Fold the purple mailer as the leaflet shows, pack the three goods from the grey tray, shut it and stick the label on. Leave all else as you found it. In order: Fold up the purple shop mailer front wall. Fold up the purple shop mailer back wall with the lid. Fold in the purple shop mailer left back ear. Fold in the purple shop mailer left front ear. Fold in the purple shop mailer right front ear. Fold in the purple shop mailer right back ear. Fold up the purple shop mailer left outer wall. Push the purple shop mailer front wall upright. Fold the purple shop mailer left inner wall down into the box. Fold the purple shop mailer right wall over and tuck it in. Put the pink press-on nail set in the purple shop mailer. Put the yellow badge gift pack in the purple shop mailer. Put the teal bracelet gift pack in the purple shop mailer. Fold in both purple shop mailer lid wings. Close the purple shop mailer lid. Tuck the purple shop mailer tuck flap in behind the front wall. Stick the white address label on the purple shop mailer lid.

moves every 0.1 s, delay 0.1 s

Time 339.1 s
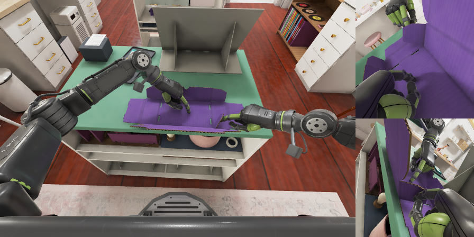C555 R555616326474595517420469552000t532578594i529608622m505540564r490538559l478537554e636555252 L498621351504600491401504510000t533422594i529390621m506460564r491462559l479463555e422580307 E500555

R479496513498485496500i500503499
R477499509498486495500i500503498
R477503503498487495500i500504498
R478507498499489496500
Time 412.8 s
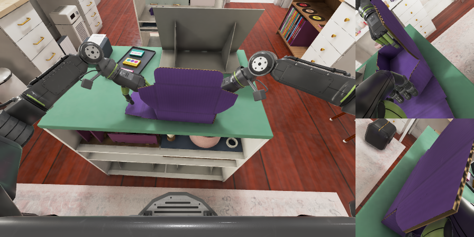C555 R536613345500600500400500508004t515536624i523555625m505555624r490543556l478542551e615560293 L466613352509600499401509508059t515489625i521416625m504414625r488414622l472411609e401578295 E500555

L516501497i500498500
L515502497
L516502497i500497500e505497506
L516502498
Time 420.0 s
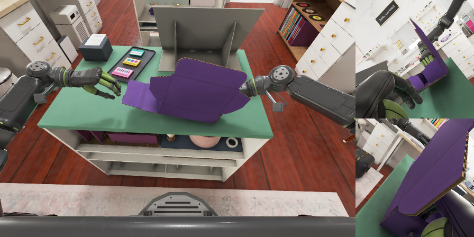C555 R540613345461592503408461508003t515537623i524556625m506556625r490543556l478542551e621570282 L444602351563578504422563495021t515471625i524435625m506435625r490460566l478461559e389584278 E500555

L519512499500502493500
L522510499501503494500
L525508498501504496500
L526505498500504498500
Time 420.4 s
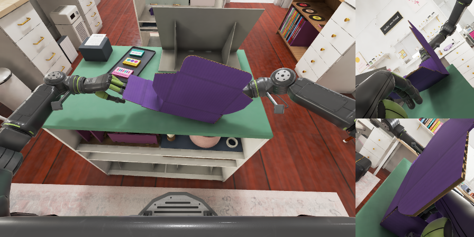C555 R540613345458591503410458508003t515538623i524556625m507556625r490543556l478542551e621571281 L455607351570571502429570498021t515471625i524435625m506435625r490460566l478461559e395590280 E500555

L526502498500504499500
L524500498500504500500
L515500499500503500500
hold
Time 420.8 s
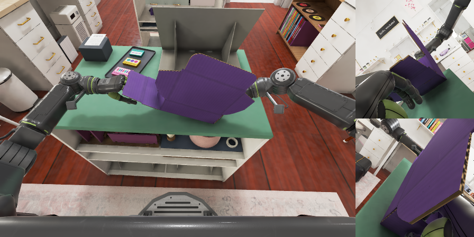C555 R540614344458591503410458508003t515537623i524556625m507556625r490543556l478542551e621571281 L464607350571571497429571502021t515471625i524435625m506435625r490460566l478461559e398592283 E500555

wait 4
L499501499
hold
hold
hold
R495500500500499493500t502512496i499494498m499493497e497489509 L501501500
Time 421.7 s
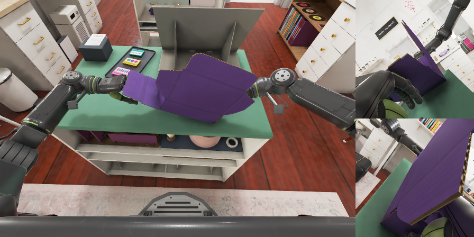C555 R540614344458591503410458508003t515537623i524556625m507556625r490543556l478542551e621572281 L464607350571570497430571502021t515471625i524435625m506435625r490460566l478461559e399592283 E500555

R491499501499498486500t500499500i500499500m500499500e494482516 L502501500500501500500
R489496502499499483500t500498500i500502500m500502500e491479520 L503502500500502500500
R489495501499500482500t500497500i500505500m500505500 L503503499500502500500
R490494500499500484500t500492500i501513500m500512500r500499502l500499501 L504502499
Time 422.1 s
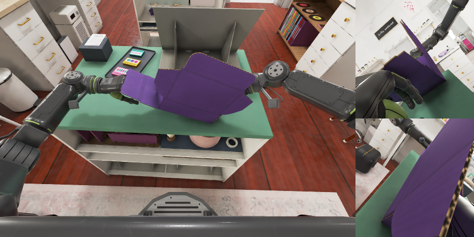C555 R537613345477597501403477507008t515534624i524557625m507557625r490543556l478542551e618564288 L465608350571570496430571503021t515471625i524435625m506435625r490460566l478461559e400592284 E500555

R492496500500500486500t500477500i500522500m500523501r500497503l501498505 L503502499500501500500
R493499500500500488500t500470500i499525500m500525501r500498506l500499503 L502501499
R494502499499500490500t500480500i499519500m500519500r500499504l501498505
R495502500500500492500t500492500r500500503l500500503
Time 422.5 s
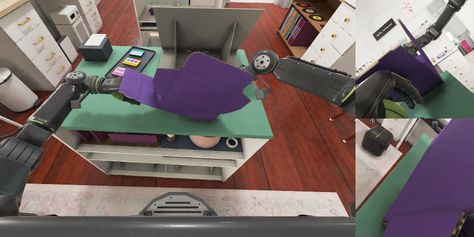C555 R534612345495600500400495507049t515514624i524578626m507578626r490540559l478540554e614560293 L466608350571570495430571504021t515471625i524435625m506435625r490460566l478461559e401593285 E500555

R496503500500500494500m499503500r500500502
R496505499500500497500r500500502l500500502
R496506500500500498500r500500502
R496507500500500498500r500500502
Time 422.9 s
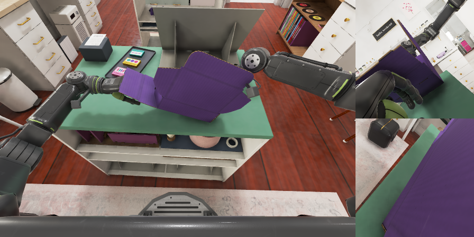C555 R533613345504600500400504507066t515506624i524587626m506588625r490540563l478540557e611558297 L466608350571570495430571504021t515471625i524435625m506435625r490460566l478461559e401593285 E500555

R497509499500500497500r500500502l501500501
R497512499i500504500r500500502
R497514499m500502500 Lm501498501
R498516499i500507500m501504500l500499501
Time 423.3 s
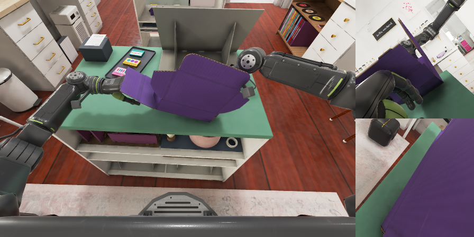C555 R531613346506600500400506507063t515506624i524583625m506585625r490540565l479540559e609558299 L466609351571570495430571504020t515471625i524435625m506437625r490460566l478461559e401593285 E500555

R499518499i500509500 Lm501497501
R499519499i499511500m501506501 Lm500496501
R500521499i499513500m500508501
R500521499i499515501m500509501 Lm500494501
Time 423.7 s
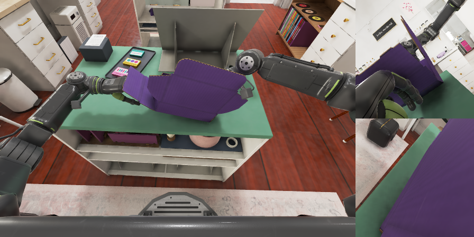C555 R530614346504600500400504507061t515505624i524580624m506583624r490540566l479539560e609559299 L466609351571570495430571504019t515471625i524435625m506438625r490460566l478461559e401593286 E500555

Ri499517501m500510502
Ri499519501m500512502 L501499501501501500500m501493500
Rt500501500i499520500 Lm501493500
Ri500506499m501506500 L500501500
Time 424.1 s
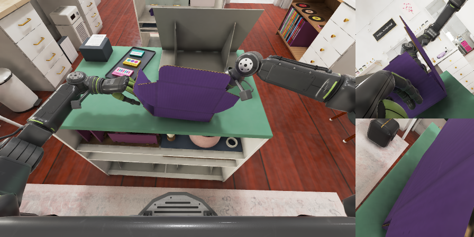C555 R530618346505600500400505507070t515506624i523592626m506589625r490540566l478539560e609561299 L466608351571570495430571504021t515471625i524435625m506435625r490460566l478461559e401593286 E500555

Ri500498500m500506501
Ri501491500 L500500499500500501500t500506500i500494500m500492501
Ri501489501m499505502 L499495501500499503500t500515500i500485500m499482500
Ri500489500m499504502 L497490502500499504500m499481499
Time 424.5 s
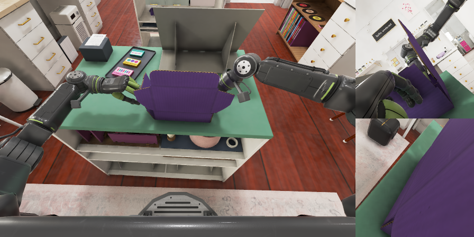C555 R530618346505600500400505507072t515506624i523596625m507589624r490540566l478539560e608561299 L466608350571571495430571505024t515472625i524434625m507431625r490460566l478461559e401592286 E500555

Ri500491500 L500488501501499505500m499485499e492488502
Ri500493500 L505489499501499506500m499492499e492488503
Ri500498500 L510490499500500506500
Ri500502500m499504502 L513491499500500505500m500500501
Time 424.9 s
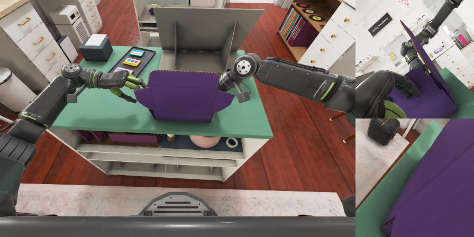C555 R530618346505600500400505507066t515506624i524585625m507589625r490540566l478539560e609560299 L466603351565576497424565504054t515486625i524421625m506413624r490460566l478461559e399588286 E500555

L514493499500500504500m501502501
Ri500503500m499503502 L514495498500500504500m501504501
L515496498501500504500m501504500
L515498498501500503500m500504500
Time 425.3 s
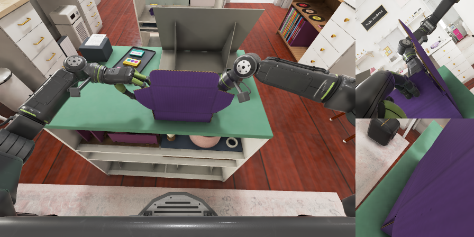C555 R530617346505600501400505507066t515506624i524587625m506589625r490540566l478539560e608560299 L471600351560580496420560504054t515486625i524421625m506415625r490460566l478461559e399586288 E500555

Rm500503502 L515501497m500503500
Rm500502502 L515503496500500501500
L515505496500500502500m500501501
L515506496500501504500
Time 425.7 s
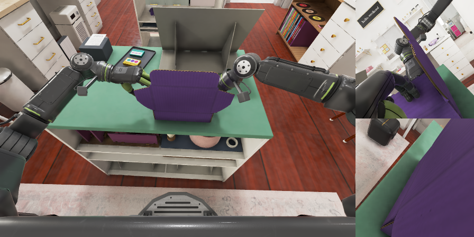C555 R530617346505600501400505507067t515506624i524588625m506588625r490540566l478539560e609560299 L477600350557582497418557504049t515486625i523423625m506421625r490460566l478461559e400587289 E500555

L514506497500501508500i500496501
L513507498501500511500
L511507499501500513500i500499500m501497501e501486510
Re498497502 L510507499501500512500i500501500
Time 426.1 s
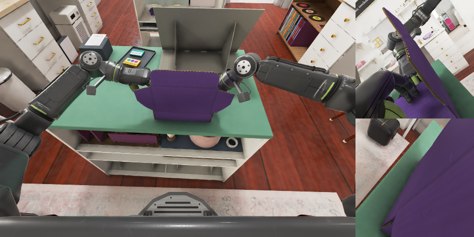C555 R529617346505600501400505507067t515506624i524588625m507588625r490540566l478539560e609560299 L482602349549587497413549505050t515486625i524419626m506423625r490460566l478461559e402585292 E500555

Rm499502501 L506505500501500508500m500496501
Li500501500
hold
hold
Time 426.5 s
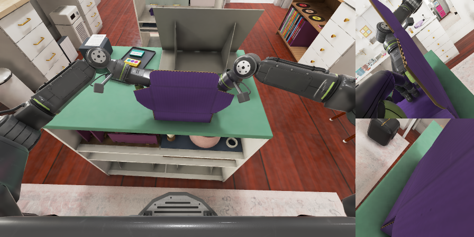C555 R529618346505600501400505507067t515506624i524588625m506589625r490540566l478539560e608560299 L484604349538593498408538505051t515486625i524420626m506420626r490460566l478461559e403582295 E500555

Rm499501502 L502506499500500508500t500495500i500505500m500505500
L504510499500500515500
L503510500501500516500t500495500i500506500
L501509500501500513500t500496500i500505500m500506500
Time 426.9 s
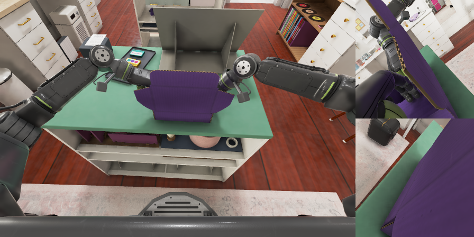C555 R529618346505600501400505507067t515506624i524588625m506589625r490540566l478539560e608560299 L485606349528596498404528505045t515483625i524424626m506422626r490460566l478461559e404579297 E500555

Rm500500501 L499509500501500511500t500501500m500506500
L498510500501500510500t500494499i500504499m500504499
L498511500501500509500t500493499i500504499r500500498l501500499
L499510500500500507500t500492499i500505499m500504498l501500498
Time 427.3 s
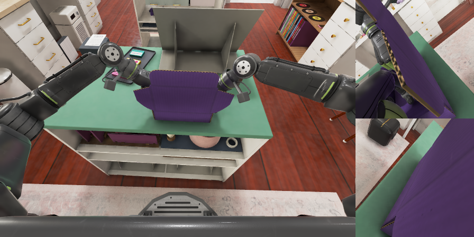C555 R529618346505600501400505507067t515506624i524588625m506589625r490540566l478539560e608560299 L484609349511599499401511505039t515481625i524428626m507426626r490460566l478461559e406576300 E500555

L500509499500500505500t500495499m500504499r500499498
Rm499499501 L500508499500500503500i499504500r500499498
Lt500496499m500502500
Li500503500m500502500l500499499
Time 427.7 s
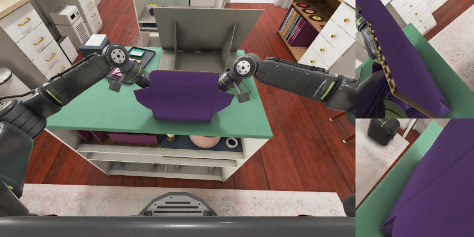C555 R529618346505600501400505507067t515506624i524588625m506589625r490540566l478539560e608560299 L484613349503600499400503505028t515474623i524432625m506430624r490459564l479461558e407575301 E500555

Rm500499502 Lt500496500m500502500r500500499
Lt500494499i500504499m500503499r500500497l500499498
Li500504499l500500498
Lm500502500r500500497l500500498
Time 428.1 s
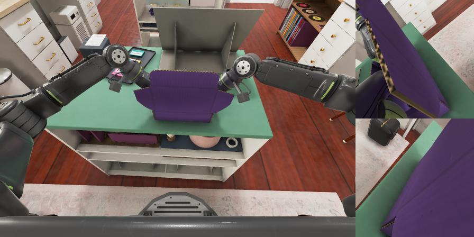C555 R529618346505600501400505507066t515506624i524588625m506588625r490540566l478539560e608560299 L483613349502600499400502505025t515473624i524434625m506432624r490459562l479460556e407576301 E500555

L500502500t501491498i499506499m500503500r500499498
L499502500t501490498m500504500r500499500
L498501500t501489498i499507499m500504499
Rm499499501 L498501499t501488497i499508498m499505498
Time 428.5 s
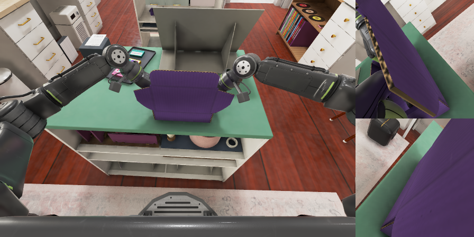C555 R529618346505600501400505507066t515506624i524588625m506588625r490540566l478539560e608560299 L483613349502600499400502505021t516470623i523435625m507434624r490459559l479460554e407576301 E500555

L497501499500500499500t501488497i499509498m499506498
L497500500500500497500t501488496i499510497m499506498
L497499500500500496500t501487497i499511497m500507498
L496499500500500495500t501487496i499512496m500508497
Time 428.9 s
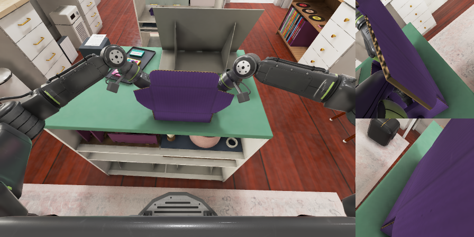C555 R529618346505600501400505507066t515506624i524588625m506588625r490540566l478539560e608560299 L482613349504600499400504505016t515467623i523436625m506436624r490458560l479460554e406576300 E500555

L496498500500500495500t501486496i498513496m500510497
Rm500498501 L496498500500500495500t502485495i498515496m500511496
L496497500500500495500t502484494i498516495m500512495
L496497500500500495500t502483494m499513495r500500499
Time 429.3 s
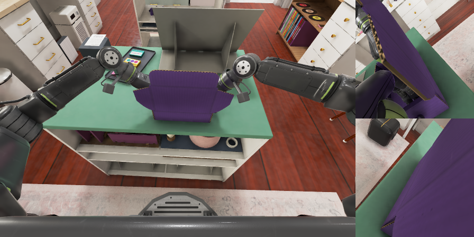C555 R529618346505600501400505507067t515506624i524588625m506589625r490540566l478539560e608560299 L481613349512599499401512505015t515466623i524436626m507436625r490458560l479460554e404578297 E500555

Rm500496501 Lt502482493i497517494
L498497500t502481493m499513494l500499499
Lt502479492i497517494
Rm499494501
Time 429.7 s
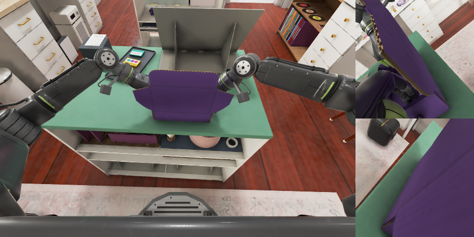C555 R529618346505600501400505507067t515506624i524588625m507590625r490540566l478539560e608560299 L481612349515599499401515505014t515466623i524437626m506437625r490458559l478459554e404579297 E500555

Lt502478491i497518493m499514493r499500499
L499498501500500499500t503477490
Rm499493501
L499498500t503475489i498520492m499516492l500500499
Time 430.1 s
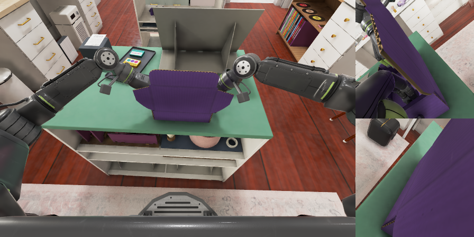C555 R529618346505600501400505507067t515506624i524588625m506590625r490540566l478539560e608560299 L481612349516599499401516506013t515465623i523437626m506437625r490458559l478459553e404579297 E500555

hold
Lt503474488i497521491m499517491r500499499
Rm500493501 Lt504471487i496521492m500517492
hold
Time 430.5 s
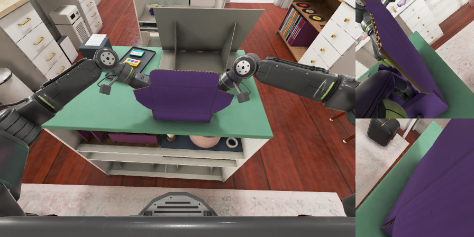C555 R529618346505600501400505507066t515506624i524588625m506588625r490540566l478539560e608560299 L481612349516599499401516505005t515462622i522443624m505442623r490458558l478459553e404579297 E500555

Lt504473487i498517493m500513494r500500499
Rm500495502 Lt504471486i498519492m498515493l501500499
Ri500500501 Lt505469484i498520491m498516492
Lt505468483i500521490m499517491
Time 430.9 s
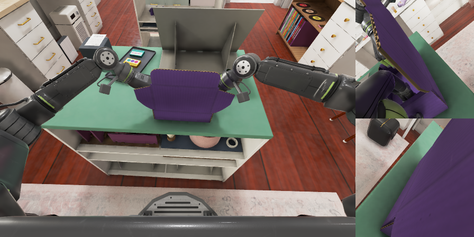C555 R529618346505600501400505507066t515506624i524588625m506587625r490540566l478539560e608560299 L481612349516599499401516506003t514461622i518443624m505443623r490458557l478459552e404579297 E500555

L499498500500500497500
Rm500496501 L497498500500500495500t503468483i494519491m499515491r500499499l500499499
Ri500499499m500497501 L496498501500499493500t504470485i496518492m504515492
L497498501500499493500i499519491
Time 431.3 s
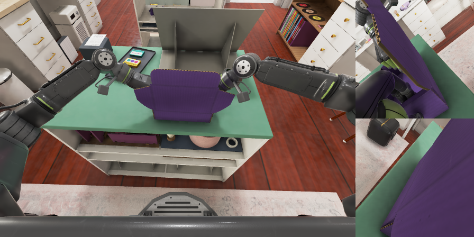C555 R529617346505600501400504507066t515506624i524588626m506586626r490540566l478539560e608560299 L481612349521598499402521506003t515461622i519443625m507443624r490457556l478458551e403580296 E500555

L497499501500500493500t504471486m496515492
L497498501500500493500t503474488i500517492m495513493
Ri500501500 L497499500t502477490i498516493m496512494
Rm500497500 L498499500500500498500t502479491i498516493m499512494
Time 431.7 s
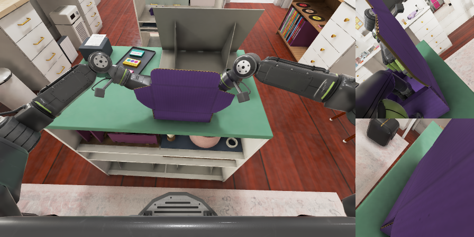C555 R529617346505600501400504507065t515506624i524587625m506587626r490540566l478539560e608560299 L480611349530595498405530505004t515461622i522443625m506442624r490457556l478458551e402582294 E500555

Lt502480492i499516493
Rm500497500
Rm500497501
hold
Ri500500501 Lt500484494i498512495m499510495
L500499499500500503500t500494498i499505498m500504498
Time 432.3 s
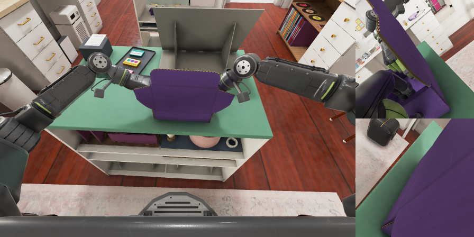C555 R529618346505600501400505507066t515506624i524588625m506588625r490540566l478539560e608560299 L480612349531595498405531505004t515461623i523443625m506442625r490457556l478458551e402583293 E500555

L502500499500500507500t500501500i500499500m500499500e501490507
L503500500500500509500
L502501500501500509500
L502504499501500508500
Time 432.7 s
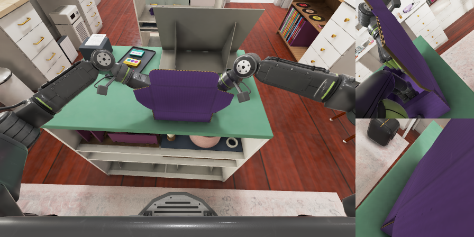C555 R529617346505600500400505507066t515506624i524588626m506587625r490540566l478539560e608560299 L481611349521598498402521505009t515464624i524441626m506441625r490457556l478458551e403580296 E500555

L502505499500500506500
L501505499
L501505499
L500506499t500498499
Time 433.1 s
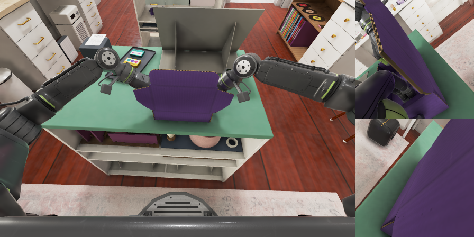C555 R529618346505600500400505507066t515506624i524588626m506587625r490540566l478539560e608560299 L481613349514599499401514505008t515464623i524441626m506441625r490457556l478458551e404578297 E500555

Ri500500499m501498501 L500505500t500497499
L500505500
hold
hold
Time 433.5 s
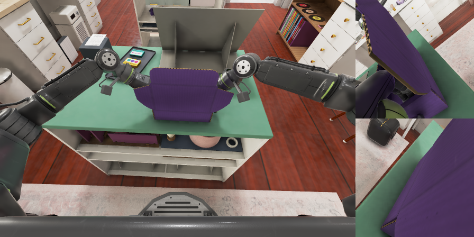C555 R529618346505600501400505507066t515506624i524587625m506588625r490540566l478539560e608560299 L481613349515599499401515505008t515464623i524441626m506441625r490457556l478458551e404579297 E500555

L500505499t500496499
R503502498 L500504499500500501500t500510500i500488500m500488500r500502503l500501502
R503492499499500499500 L500502499500500502500t500527501i500478500m500476501r500501505l500501503
R501481500499500501500 L500499499499500503500t500540500i500469500m500470501r500504507l501502506
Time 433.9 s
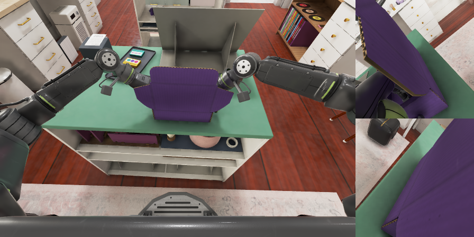C555 R530617346506600500400506507066t515506624i524587625m507587626r490540566l478539560e608560299 L481613349514599500401514505018t515468623i524435626m506434625r490458557l478459552e404578297 E500555

R499473500500499502500m499501499 L501495499499500505500t500527500i500477499m500478500r500502509l500501504
R499472500500499502500e502485500 L501487499500500506500i500487499r500500508
R499472500500500502500 L500476499501501506500t500501500r500500503l500500502
R501473501500501502500m500501500 L499468501501500505500r500499500
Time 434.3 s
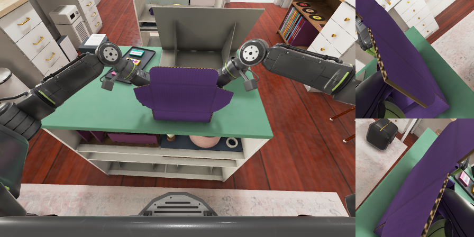C555 R529604346502600500400502507066t515506624i524587625m506587625r490540566l478539560e609554298 L481607349505600500400505506077t515500624i524408625m506408625r490460567l478460557e405574300 E500555

R505473502500502502500 L498467503500499504500r500500499e502477509
R513473504500505502500 L494470505500496503500l501500501e500477507
R524473505500509501500 L487475510500491502500
R533473507500512500500 L480479515500487501500l500500501
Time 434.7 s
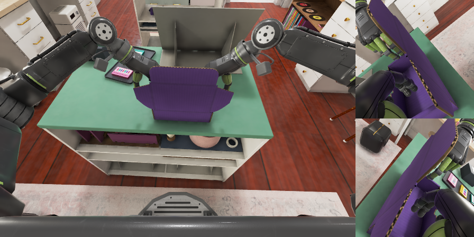C555 R533593348500600500401500512066t515506624i524587625m506587625r490540566l478539560e611551297 L478595351501600500400501501077t515500624i524407625m506407625r490460566l479460558e405567302 E500555

R538473508500513500500 L475482518500484500500l500501501
R539473508500514500500 L475485519500483500500
R540473508500515500500e514485482 L476490520499482500500
R532479507500512500500e510487486 L477495520498482499500
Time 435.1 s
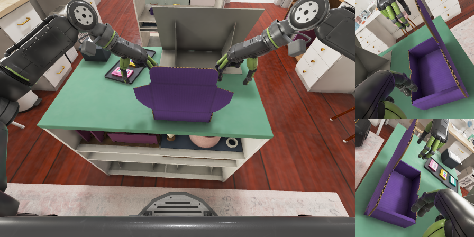C555 R550581351500600500405500532066t515506624i524587625m506587625r490540566l478539560e619547289 L468588359501600499403501477077t515499624i524407625m506407625r490460566l479461559e401562300 E500555

R516489503500506499500e504494494 L478499520498482498500
R503498500500502499500 L479502521498483498500
L480503521498483498500
Ri500500501 L480503521498483498500
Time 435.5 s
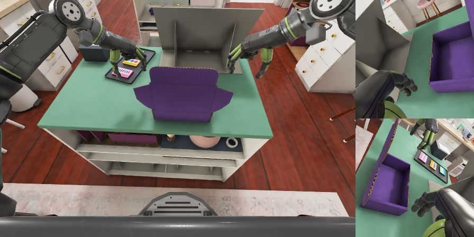C555 R557577353500600500408500540066t515506624i524587625m506587625r490540566l478539560e622544285 L459587368504600496412502452077t515499624i524407625m506407625r490460566l479461559e399561299 E500555

L480503521498483498500
R500500499 L480502521497482498500
L480502520497482498500
L480503520498483498500
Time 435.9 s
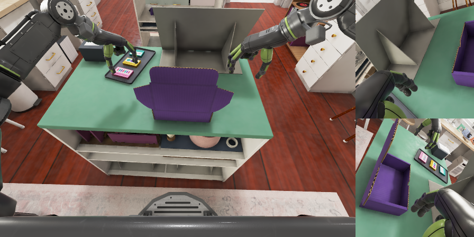C555 R557577353500600500408500540066t515506624i524588626m506587625r490540566l478539560e622544285 L450588378509599493428502430077t515499624i524407625m506407625r490460566l479461559e399560299 E500555

L480503520498483498500
L480502520498483498500
L480502521498482499500
L484502516498486499500
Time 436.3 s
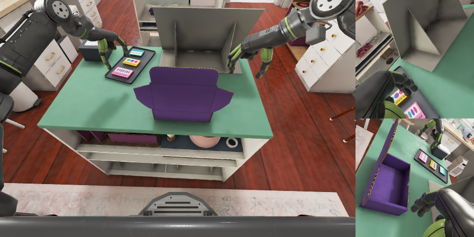C555 R557577353500600500408500540066t515506624i524588626m506587625r490540566l478539560e622544285 L442589387514599493448501414077t515499624i524407625m506407625r490460566l479461559e400560300 E500555

L492501508499493499500
hold
hold
hold
hold
